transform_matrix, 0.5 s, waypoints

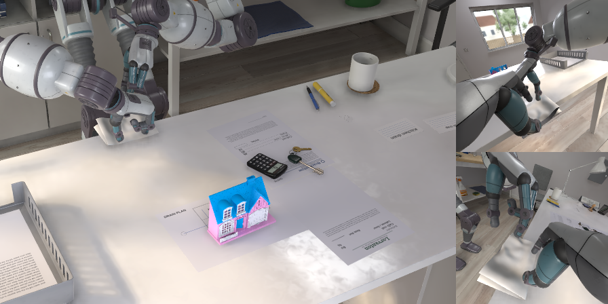R 644 -191 22, -24 2 -97, 0 100 2, 31, tips 21 22 153, 22 94 155, 9 54 93. L 551 -168 81, 14 -40 -91, -95 21 -24, 32, tips 21 -22 153, 22 -94 155, 9 -54 93. Camera 2104 -780 1106, -69 42 -59, 49 87 5
right matrix: -0.970 -0.001 -0.241 0.644 -0.005 1.000 0.016 -0.191 0.241 0.017 -0.970 0.022; gripper: 0.031; thumb: 0.021 0.022 0.153; index: 0.022 0.094 0.155; middle: 0.009 0.054 0.093
left matrix: -0.290 -0.947 0.136 0.551 -0.890 0.215 -0.403 -0.168 0.353 -0.238 -0.905 0.081; gripper: 0.032; thumb: 0.021 -0.022 0.153; index: 0.022 -0.094 0.155; middle: 0.009 -0.054 0.093

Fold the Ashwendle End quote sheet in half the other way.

right matrix: -0.970 -0.001 -0.245 0.642 -0.006 1.000 0.022 -0.191 0.245 0.023 -0.969 0.020; thumb: 0.021 0.022 0.152; index: 0.021 0.094 0.154
left matrix: 0.026 -0.976 0.214 0.538 -0.861 -0.131 -0.492 -0.162 0.508 -0.171 -0.844 0.078; gripper: 0.031; index: 0.021 -0.095 0.155; middle: 0.009 -0.054 0.094
